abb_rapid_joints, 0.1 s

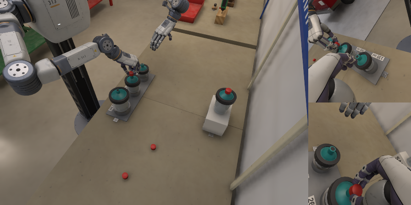R joints 76 24 -90 110 55 -57 35, 464 70 1063, 0 0 -100, 54 84 0, 17, tips 16 30 124, 24 61 126, 7 62 125, -10 43 56, -22 42 51. L joints 79 72 -86 96 123 -78 -85, 451 331 1093, 0 0 -100, 22 98 0, 96, tips 15 20 118, 21 -114 120, 4 -115 121, -12 -115 117, -28 -112 97. Torso joints 848. Base. Camera 1038 -412 1731, -41 47 -78, 76 65 -1
T_ROB_R: MoveAbsJ [75.8,23.9,-90.4,109.8,55.4,-56.8,35.0], vmax, fine, tool0;
T_ROB_R: g_MoveTo 16.6;
T_ROB_R: Set_thumb [15.7,29.7,124.3];
T_ROB_R: Set_index [24.0,60.6,126.0];
T_ROB_R: Set_middle [6.5,62.0,125.1];
T_ROB_R: Set_ring [-10.2,42.8,56.2];
T_ROB_R: Set_little [-22.0,42.1,50.9];
T_ROB_L: MoveAbsJ [78.7,72.3,-86.2,96.5,123.0,-77.8,-84.7], vmax, fine, tool0;
T_ROB_L: g_MoveTo 96.0;
T_ROB_L: Set_thumb [14.8,19.9,118.2];
T_ROB_L: Set_index [20.9,-113.7,119.6];
T_ROB_L: Set_middle [3.8,-114.8,121.1];
T_ROB_L: Set_ring [-12.3,-114.8,117.0];
T_ROB_L: Set_little [-28.1,-111.5,96.5];
Set_torso [848.2];
Set_base [0.0,0.0,0.0];

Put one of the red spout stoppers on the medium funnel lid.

T_ROB_R: MoveAbsJ [75.1,23.8,-90.7,109.4,54.6,-56.4,35.0], vmax, fine, tool0;
T_ROB_R: g_MoveTo 1.8;
T_ROB_R: Set_thumb [18.7,50.8,117.2];
T_ROB_R: Set_index [21.6,48.5,121.9];
T_ROB_R: Set_middle [6.1,52.3,121.2];
T_ROB_R: Set_ring [-10.4,43.1,56.1];
T_ROB_R: Set_little [-21.4,41.3,51.1];
T_ROB_L: g_MoveTo 95.6;
T_ROB_L: Set_thumb [14.9,20.1,118.1];
T_ROB_L: Set_index [20.4,-113.7,119.3];
T_ROB_L: Set_middle [3.8,-114.8,121.2];
T_ROB_L: Set_ring [-12.3,-115.0,116.9];
T_ROB_L: Set_little [-28.5,-111.2,97.1];
